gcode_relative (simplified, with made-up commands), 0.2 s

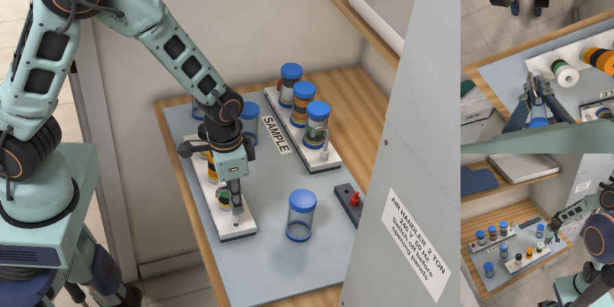R 403 95 111, 12 4 -99, -28 96 0, 8. Base. Camera 430 -692 989, -4 73 -68, 100 6 1

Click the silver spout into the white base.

G91 G1 X-0.2 Y-0.1 Z-12.2 A0.0 B0.0 C1.0 S0.2
